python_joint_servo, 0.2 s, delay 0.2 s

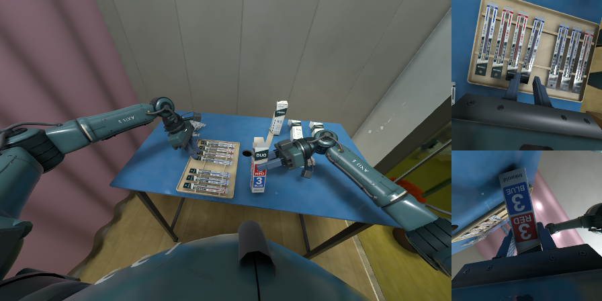R joints 46 35 -49 85 -57 76 125, 445 -50 99, -28 91 -32, -92 -15 37, 42. L joints 74 47 -80 85 -81 73 -57, 516 190 47, -1 -41 -91, -100 1 0, 27. Torso joints 341. Base. Camera 110 12 473, 71 10 -70, 14 -99 0
right.servo_j([0.799, 0.615, -0.856, 1.483, -0.994, 1.320, 2.186])
right.gripper.move(0.042)
left.servo_j([1.287, 0.818, -1.398, 1.486, -1.412, 1.279, -0.988])
left.gripper.move(0.027)
torso.move(0.341)
base.move(0.000, 0.000, 0.000)

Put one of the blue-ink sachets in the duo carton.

right.servo_j([0.799, 0.615, -0.856, 1.484, -0.994, 1.319, 2.187])
right.gripper.move(0.041)
left.servo_j([1.283, 0.798, -1.397, 1.453, -1.403, 1.295, -1.052])
